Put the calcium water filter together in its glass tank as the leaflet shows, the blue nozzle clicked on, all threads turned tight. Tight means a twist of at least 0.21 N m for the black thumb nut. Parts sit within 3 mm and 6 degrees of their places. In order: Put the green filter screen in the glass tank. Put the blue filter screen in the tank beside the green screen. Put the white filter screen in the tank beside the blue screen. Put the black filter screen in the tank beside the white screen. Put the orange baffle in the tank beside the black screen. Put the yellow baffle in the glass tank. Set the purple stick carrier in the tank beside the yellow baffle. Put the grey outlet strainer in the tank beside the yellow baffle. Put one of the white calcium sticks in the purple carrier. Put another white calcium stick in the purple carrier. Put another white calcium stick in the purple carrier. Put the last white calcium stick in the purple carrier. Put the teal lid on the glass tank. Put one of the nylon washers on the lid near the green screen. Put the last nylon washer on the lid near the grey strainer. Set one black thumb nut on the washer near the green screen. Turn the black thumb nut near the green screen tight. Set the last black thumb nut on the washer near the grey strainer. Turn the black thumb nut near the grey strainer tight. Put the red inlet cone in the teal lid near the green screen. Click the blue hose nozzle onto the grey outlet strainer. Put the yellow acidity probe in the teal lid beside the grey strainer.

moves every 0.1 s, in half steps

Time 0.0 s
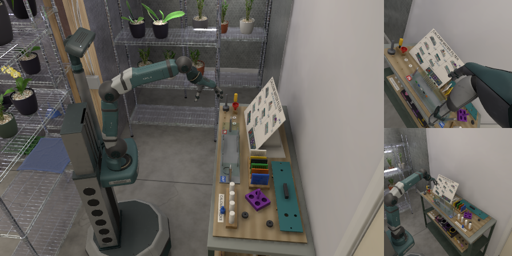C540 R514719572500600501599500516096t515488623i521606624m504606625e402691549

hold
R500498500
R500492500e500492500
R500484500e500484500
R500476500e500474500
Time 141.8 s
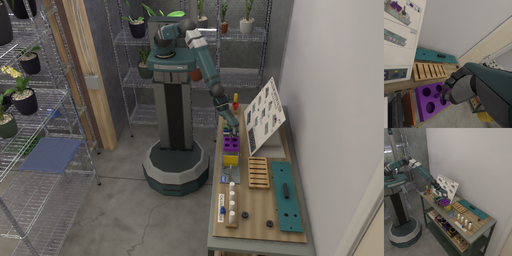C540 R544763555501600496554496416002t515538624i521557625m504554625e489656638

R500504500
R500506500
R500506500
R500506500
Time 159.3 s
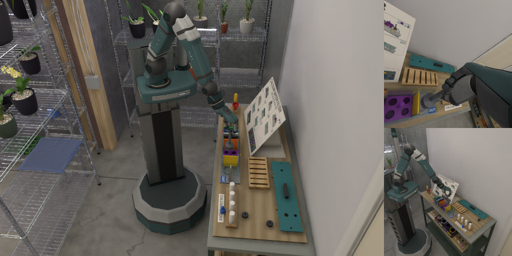C540 R539745536503600499572497430005t515536624i522558625m504556626e478621589

R491550464498506500500t501509497
R496536488
R498514496
R498502498500500500500
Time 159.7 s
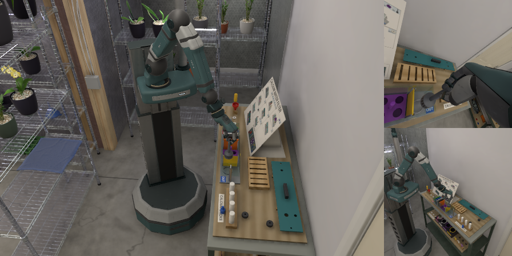C540 R539752532503600498570497429005t515536624i522558625m504556626e482625583

hold
hold
hold
hold
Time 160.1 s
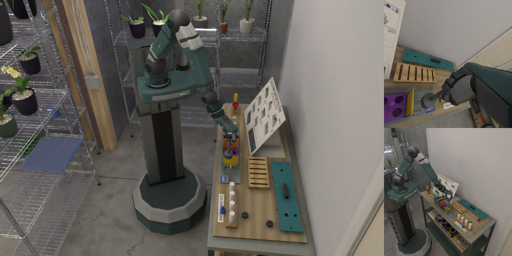C540 R538752532502600498570497428005t515536624i522558625m504556626e482625583

R498506502498500498500
R500514502
R500518502498500498500
R500520500
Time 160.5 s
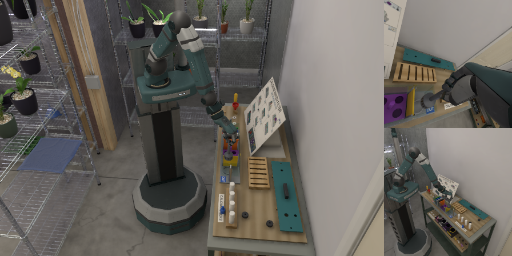C540 R538755532504600497570495428005t515536624i522558625m504556626e483626582

R500534500
R500552500
R500568500
R500574500
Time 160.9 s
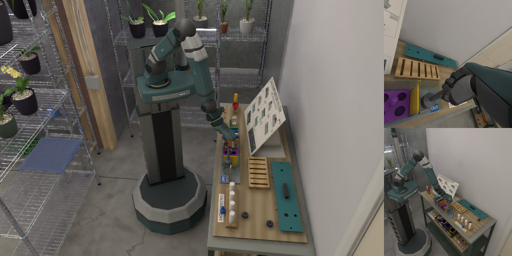C540 R538764532504600497570495428005t515536624i522558625m504556626e489633577

R500564500
R498548500
R498528500
R500514500
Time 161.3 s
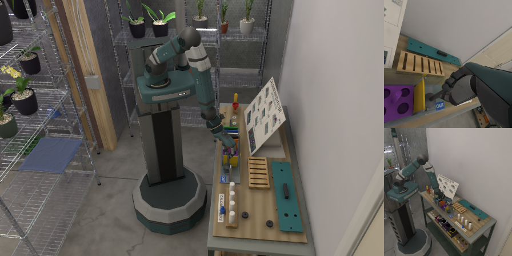C540 R538775532504600497570495428005t515536624i522558625m504556626e494641571

R500510500
R500512500
R500508500
hold
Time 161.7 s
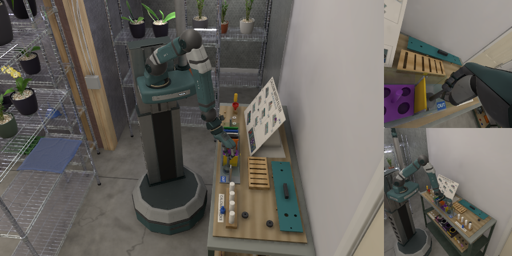C540 R539777532504600497570495428005t515536624i522558625m504556626e495642570

hold
R498500500t501507498i499495498m500497498
Rt500502499i500498499m500499499
Rt500499500i500501500m500501500
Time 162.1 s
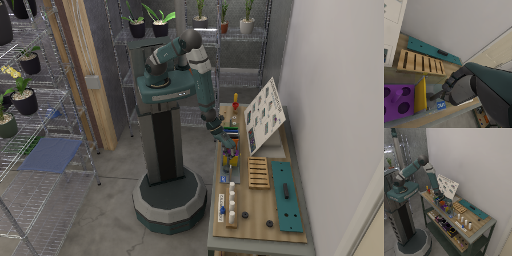C540 R538777532504600497570495428007t515535624i521558625m504556625e495642570

Rt500497500i500503500m500503500
Rt500495500i500505500m500505500
Rt500492500i500509500m500511500
Rt500494500i500506500m500508500
